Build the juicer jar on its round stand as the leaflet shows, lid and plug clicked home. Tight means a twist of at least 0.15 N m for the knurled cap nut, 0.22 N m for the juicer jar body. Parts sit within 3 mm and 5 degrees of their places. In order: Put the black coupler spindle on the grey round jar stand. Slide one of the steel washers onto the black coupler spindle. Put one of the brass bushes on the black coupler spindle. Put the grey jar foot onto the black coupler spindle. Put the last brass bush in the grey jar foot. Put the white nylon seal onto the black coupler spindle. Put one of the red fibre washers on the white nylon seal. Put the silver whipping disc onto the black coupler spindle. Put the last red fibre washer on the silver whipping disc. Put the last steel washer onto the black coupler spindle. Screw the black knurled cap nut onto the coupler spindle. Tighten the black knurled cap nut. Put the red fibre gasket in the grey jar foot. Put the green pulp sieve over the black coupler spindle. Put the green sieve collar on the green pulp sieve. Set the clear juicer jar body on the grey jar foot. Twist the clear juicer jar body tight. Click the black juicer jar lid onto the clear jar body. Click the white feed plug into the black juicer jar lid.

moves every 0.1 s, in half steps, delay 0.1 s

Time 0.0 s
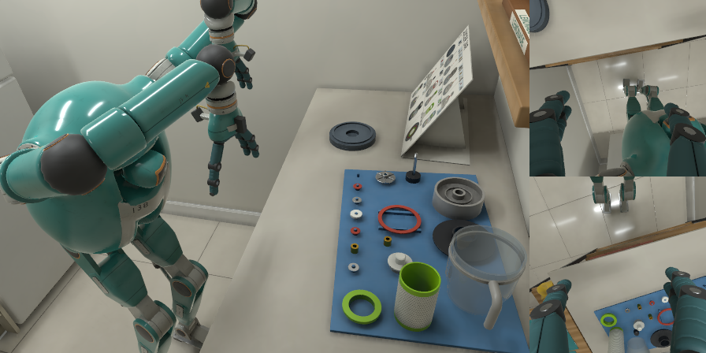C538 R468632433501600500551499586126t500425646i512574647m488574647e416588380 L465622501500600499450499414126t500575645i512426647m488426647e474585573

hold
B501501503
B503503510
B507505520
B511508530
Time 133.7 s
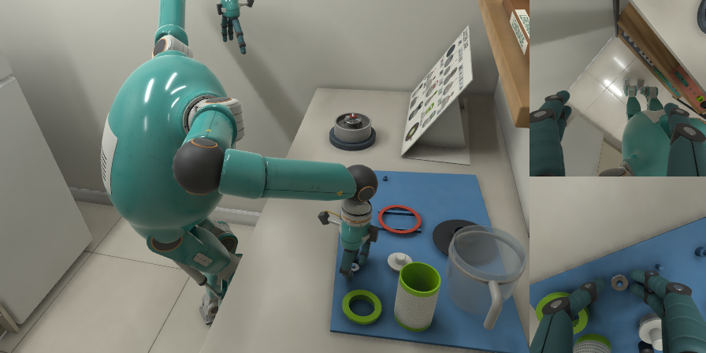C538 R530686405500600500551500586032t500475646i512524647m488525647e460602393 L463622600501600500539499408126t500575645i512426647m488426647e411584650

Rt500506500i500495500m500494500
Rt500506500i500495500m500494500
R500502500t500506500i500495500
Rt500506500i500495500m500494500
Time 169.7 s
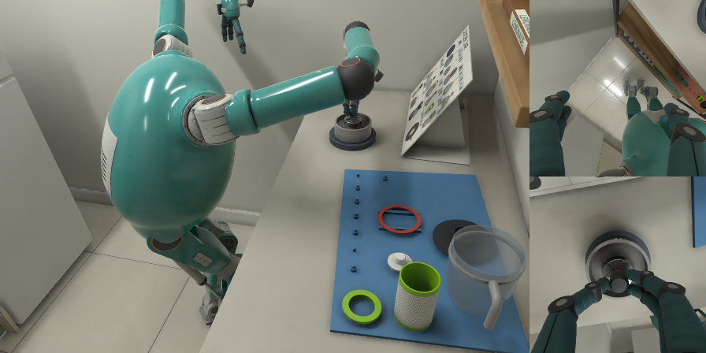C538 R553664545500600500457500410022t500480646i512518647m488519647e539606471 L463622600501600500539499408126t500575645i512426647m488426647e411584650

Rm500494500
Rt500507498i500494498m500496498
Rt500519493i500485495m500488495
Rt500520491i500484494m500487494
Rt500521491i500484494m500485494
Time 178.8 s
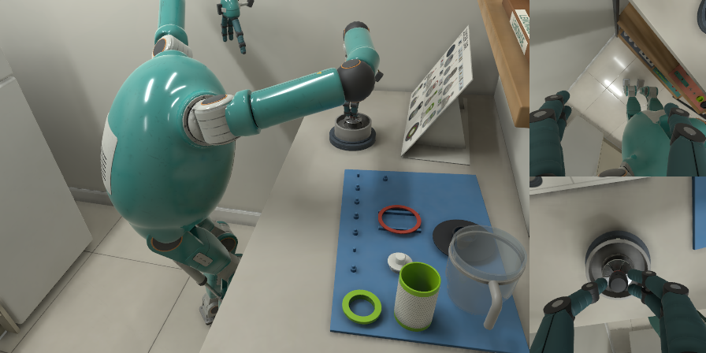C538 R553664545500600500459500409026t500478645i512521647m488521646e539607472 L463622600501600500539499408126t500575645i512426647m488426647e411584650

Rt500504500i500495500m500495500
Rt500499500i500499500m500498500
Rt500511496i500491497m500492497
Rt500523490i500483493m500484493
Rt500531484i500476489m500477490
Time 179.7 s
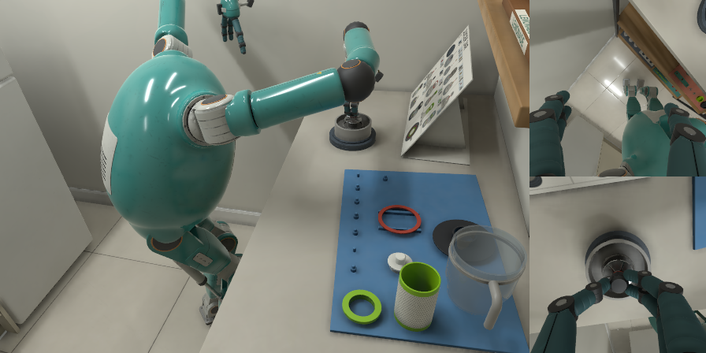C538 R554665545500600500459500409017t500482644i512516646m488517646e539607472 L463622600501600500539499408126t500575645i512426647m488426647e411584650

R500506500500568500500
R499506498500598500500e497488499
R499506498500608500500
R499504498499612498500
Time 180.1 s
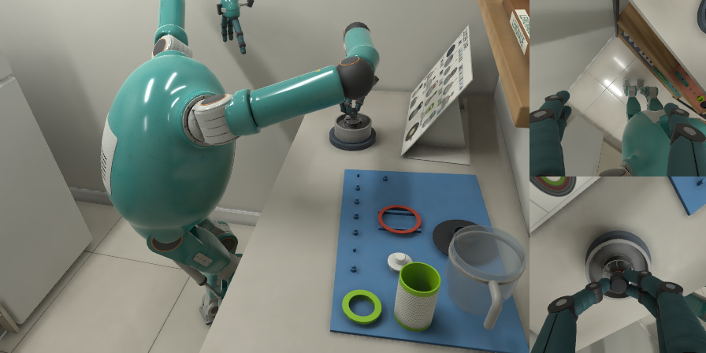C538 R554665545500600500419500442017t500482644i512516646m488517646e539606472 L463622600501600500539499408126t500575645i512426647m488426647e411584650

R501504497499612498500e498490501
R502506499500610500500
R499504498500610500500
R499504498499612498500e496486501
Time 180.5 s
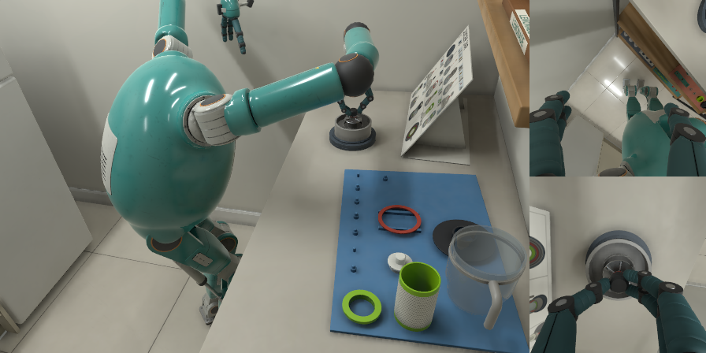C538 R554665545500600500402500521017t500482644i512516646m488517646e539604472 L463622600501600500539499408126t500575645i512426647m488426647e411585650

R500506500499610498500
R500506500500610500500e497488503
R499506498500610500500
R501504497498610501500e496486499
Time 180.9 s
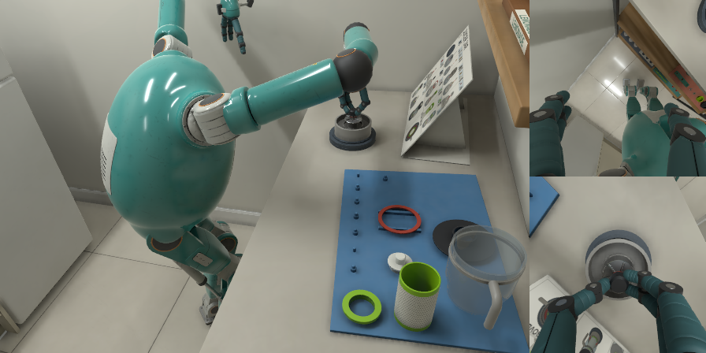C538 R553665545500600501449500586017t500482644i512515646m488517646e538601472 L463622600501600500539499408126t500575645i512426647m488426647e411584650

R499504498498610501500
R500506500497610499500
R499506498499610498500e497486503
R499504498499610498500
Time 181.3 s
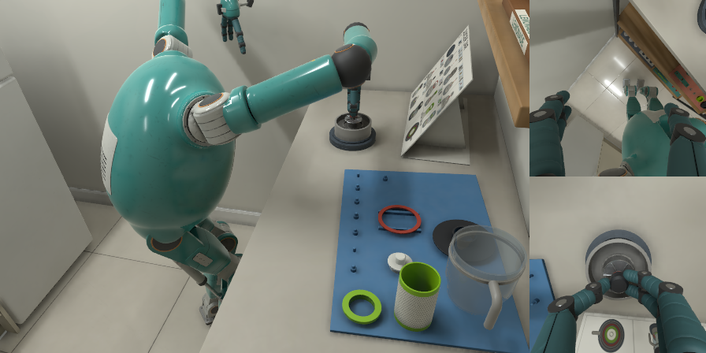C538 R553665545500600500529500596017t500482644i512515646m488517646e537598472 L463622600501600500539499408126t500575645i512426647m488426647e411585650

R499504498498608501500e494486508
R500506500498608501500
R500506500500610500500e494484506
R499504498500610500500
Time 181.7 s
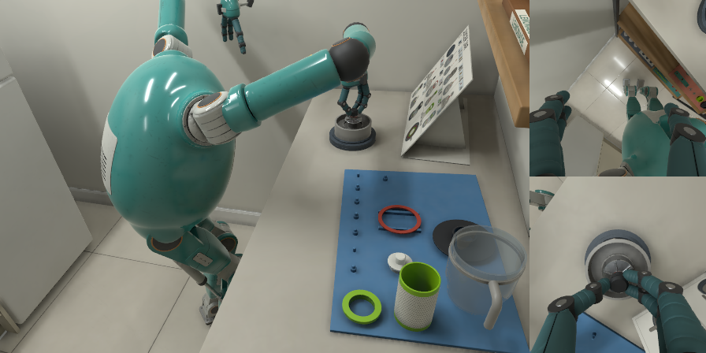C538 R553665545500600500590500544017t500482644i512515646m488517646e536595473 L463622600501600500539499408126t500575645i512426647m488426647e411584650

R499504498498610501500
R500506500498610501500e493484511
R500506500500610500500
R500504500500610500500e491480510
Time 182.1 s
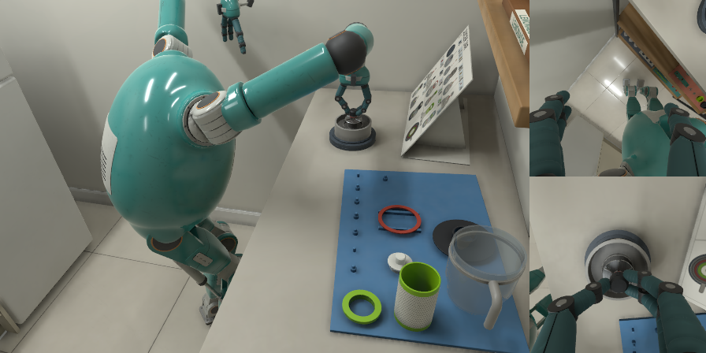C538 R553665546500600500593500464017t500482644i512515646m488517646e534591474 L463622600501600500539499408126t500575645i512426647m488426647e411584650

R501504497498610501500
R500504500498610501500
R500504500500608500500e489478510
R502504499500584500500
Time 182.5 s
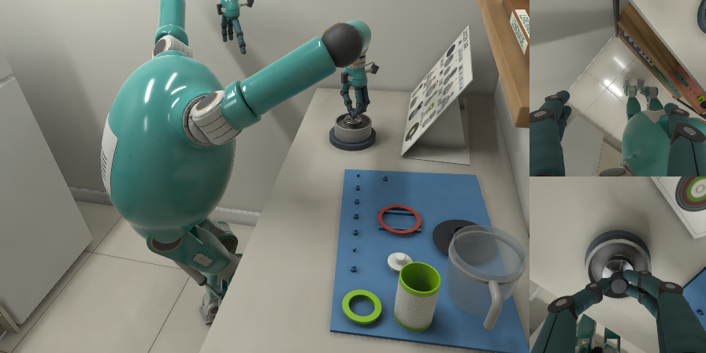C538 R553665546500600500528500404017t500482644i512515646m488517646e532586477 L463622600501600500539499408126t500575645i512426647m488426647e411584650

R499504498500542500500
hold
hold
Rt500522490i500483493m500482493
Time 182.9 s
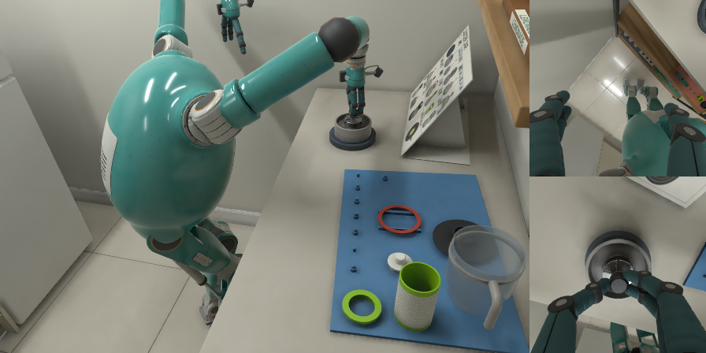C538 R553665546500600500510500400017t500482644i512515646m488517646e531585477 L463622600501600500539499408126t500575645i512426647m488426647e411584650

R500502500t500508497i500494498m500493498
R500500500t500499500i500501500m500501500
R499502498500492500500t500498500i500502500m500502500
R499502498500456500500t500498500i500503500m500503500
R497500499500416500500t500497500i500503500m500504500
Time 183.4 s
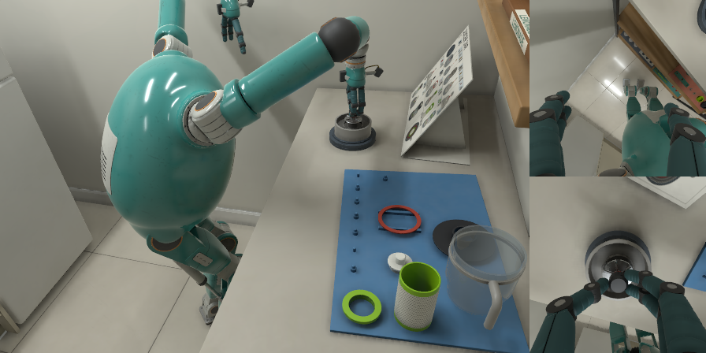C538 R553665545500600500512500401021t500479645i512518646m488518646e531585477 L463622600501600500539499408126t500575645i512426647m488426647e411584650

R500500500500396500500i500503500e511520494
R500500500501394502500
R498498501501394502500e507516491
R499498498500394500500i500502500m500501500
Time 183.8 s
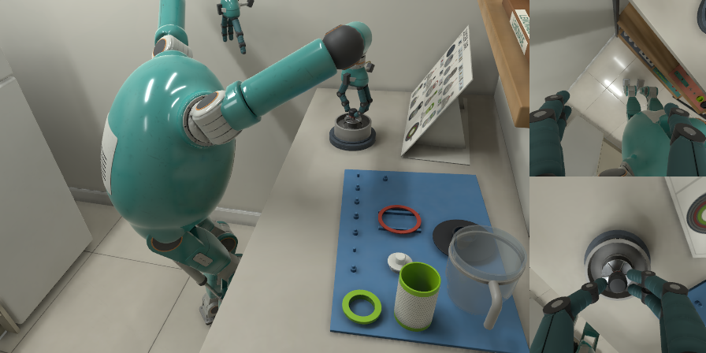C538 R553665545500600500573500432027t500477645i512521646m488522646e533589475 L463622600501600500539499408126t500575645i512426647m488426647e411584650

R499500498500394500500t500499500i500502500m500502500
R499500498500394500500i500502500e506514494
R500500500501394502500
R500500500501394502500i500501500
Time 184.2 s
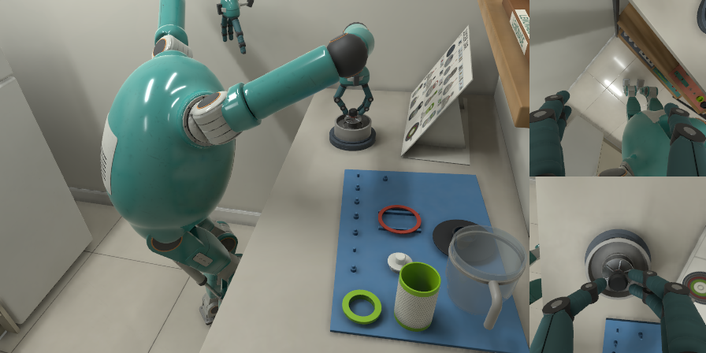C538 R553665545500600500600500506030t500476645i512523646m488523646e535593473 L463622600501600500539499408126t500575645i512426647m488426647e411584650

R501502497500394500500e504512494
R502500499500396500500t500499500
R500500500500394500500
R500502500501394502500e506514498
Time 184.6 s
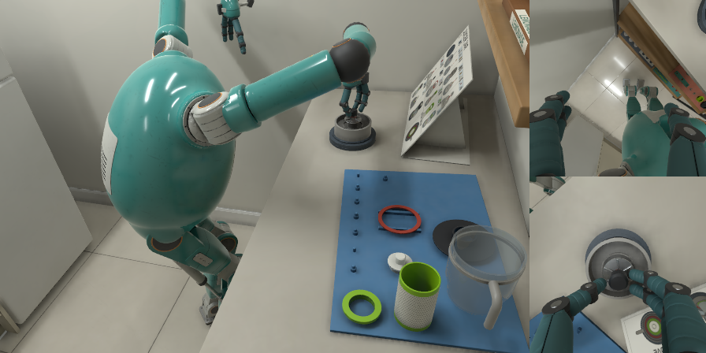C538 R553665545500600500565500576031t500475645i512524646m488524646e536596472 L463622600501600500539499408126t500575645i512426647m488426647e411584650

R502500499501394502500
R502500499500396500500
R502500499500396500500e504512499
R500502500500394500500
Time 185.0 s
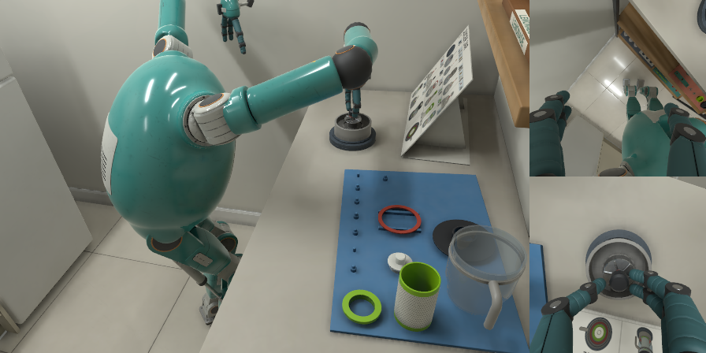C538 R553665545500600500481500598032t500475645i512524646m488524646e537600471 L463622600501600500539499408126t500575645i512426647m488426647e411585650

R501500502500392500500
R501500502500394500500e502508499
R501500502500394500500
R501500502501394502500
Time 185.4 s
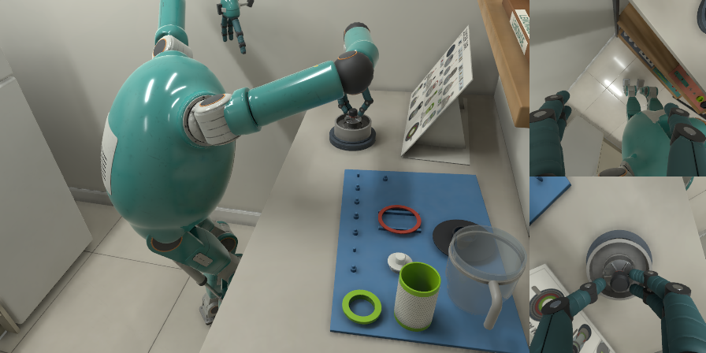C538 R554665545500600500422500562032t500475645i512524646m488524646e538602471 L463622600501600500539499408126t500575645i512426647m488426647e411584650

R500502500499394503500e503512503
R500500500500402500500
R501500502500440500500
R500502500500478500500
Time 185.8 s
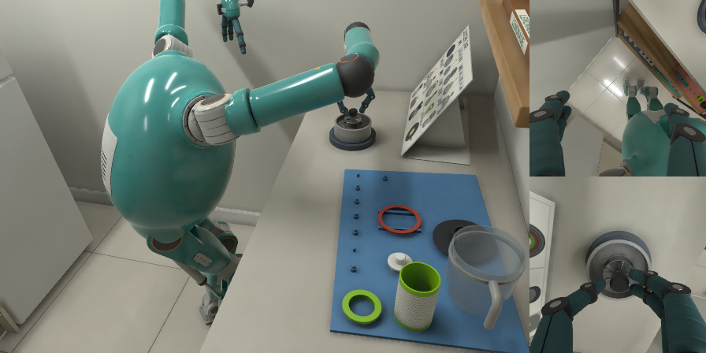C538 R554665545500600500401500489032t500475645i512524646m488524646e539604471 L463622600501600500539499408126t500575645i512426647m488426647e411584650

R500500500
hold
Rt500503500i500496500m500496500
Rt500504500
Ri500496500m500496500
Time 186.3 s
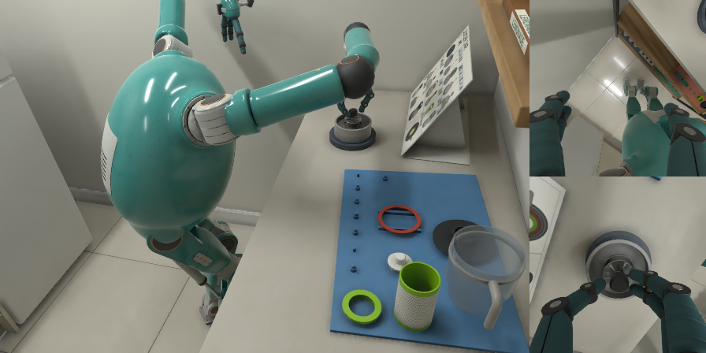C538 R554665545500600500402500480030t500475645i512523646m488523646e539605472 L463622600501600500539499408126t500575645i512426647m488426647e411584650

Rt500504500i500495500m500496500
Rt500504500m500496500
Rt500504500i500495500m500501500
Rt500505499i500496499m500496499
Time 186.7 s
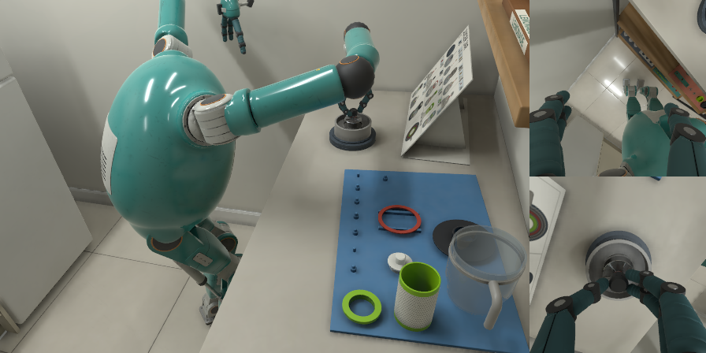C538 R554665545500600500402500480022t500480645i512518647m488519647e539605472 L463622600501600500539499408126t500575645i512426647m488426647e411584650

Rt500516493i500487495m500486495
Rt500521490i500483493m500481493
Rm500483493
Rt500520491i500484493m500482493
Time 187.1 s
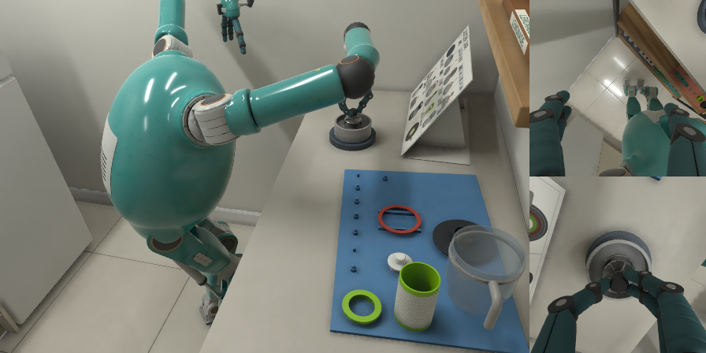C538 R554665545500600500402500480018t500482645i512516646m488518646e539605472 L463622600501600500539499408126t500575645i512426647m488426647e411584650

R499508503
R499516504500508500500i500484494
R499516503500544500500t500522490i500483494m500481493e500498506
R500516500500584500500t500524488i500481492m500479492e499494504
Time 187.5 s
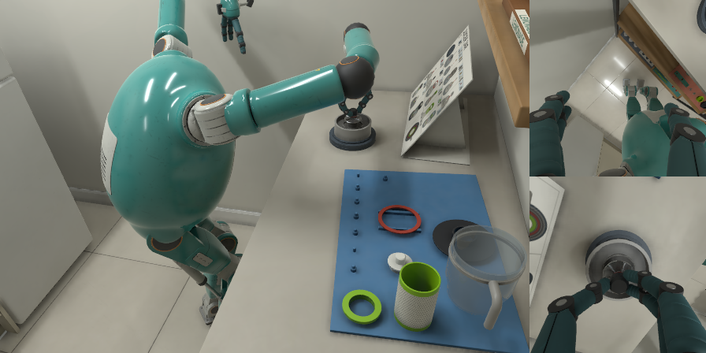C538 R554665545500600500402500482017t500482644i512515646m488518646e539605472 L463622600501600500539499408126t500575645i512426647m488426647e411584650

R502516499500604500500t500527486i500479491m500477491e499494504
R502516499498608501500t500528485i500478491m500476490e499496503
R504514499498608501500e499496503
R504514499498608501500e498494501
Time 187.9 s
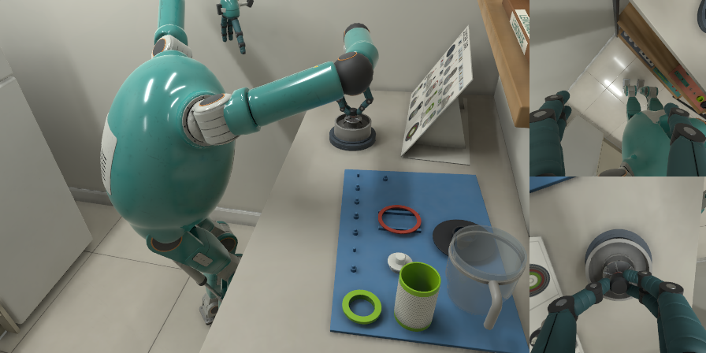C538 R554665545500600500419500558016t500483644i512515645m488518646e538602472 L463622600501600500539499408126t500575645i512426647m488426647e411584650

R503514497499608498500e498492501
R503514497497608499500e497492499
R503514497498608501500e498494501
R503514497498610501500e498494501
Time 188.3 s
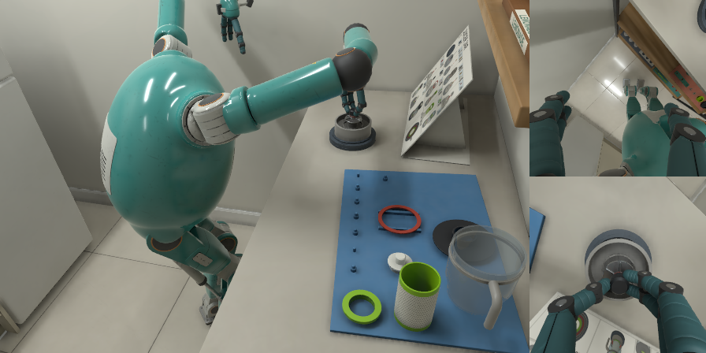C538 R553666545500600501475499597016t500483644i512515645m488518646e538600472 L463622600501600500539499408126t500575645i512426647m488426647e411584650

R503514497497610499500e496488501
R502514495497608499500e496488501
R502514495497610499500e498490501
R502514495498610501500e499492503
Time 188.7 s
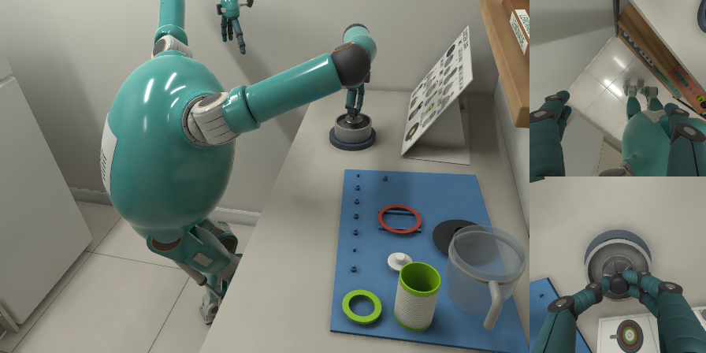C538 R553666545500600501561499580016t500483644i512514645m488518646e536596472 L463622600501600500539499408126t500575645i512426647m488426647e411584650

R501514496498610501500e497492503
R501514496498610501500e496486506 Le503504501
R501514496498608501500e493484505
R499514496498610501500
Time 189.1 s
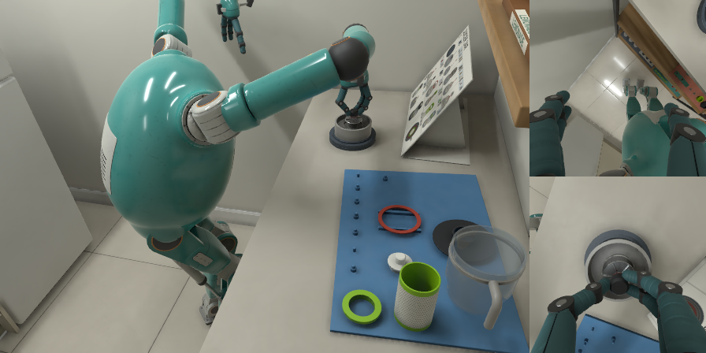C538 R553666545500600501599499511016t500483644i512514645m488518646e535593473 L463623600501600500539499408126t500575645i512426647m488426647e411585650

R499512496498610501500
R499514496498608501500e495488510
R499514496499610503500e493484511
R499512496499610503500e493484509
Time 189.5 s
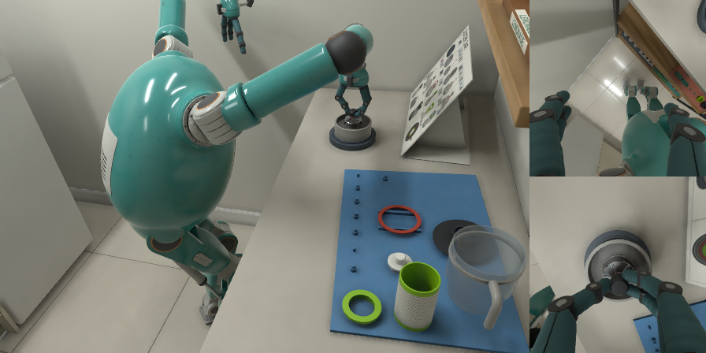C538 R553666546501600501583499444016t500483644i512514645m488518646e534590474 L463622600501600500539499408126t500575645i512426647m488426647e411585650

R499512498498610501500e491484511
R497514499498600501500
R497512499499564503500
hold
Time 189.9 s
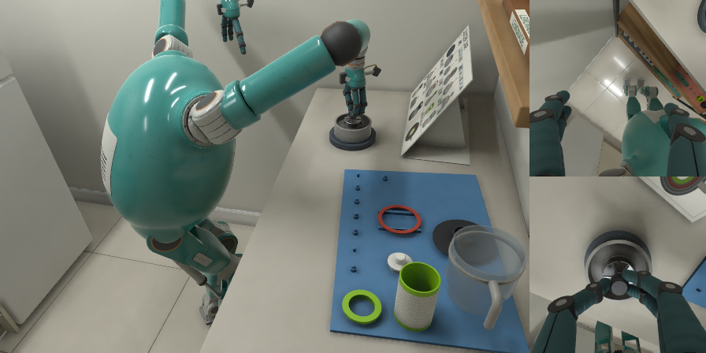C538 R553666546501600500519500402016t500483644i512514645m488518646e532586477 L463622600501600500539499408126t500575645i512426647m488426647e411585650

R497512499500506500500
hold
hold
R497506497t500521490i500485494m500480492
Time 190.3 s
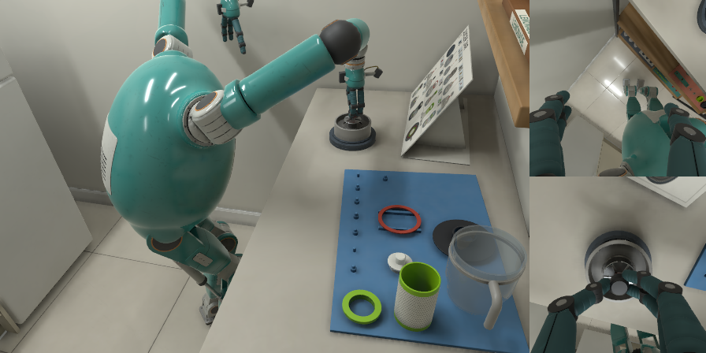C538 R553666546501600500509500400016t500483644i512514645m488518646e532586477 L463622600501600500539499408126t500575645i512426647m488426647e411585650

R497502497t500507497i500495498m500493498
R497502499t500499500i500501500m500501500
Rt500499500i500502500m500502500
Rt500498500i500503500m500503500
Rt500497500i500504500m500504500
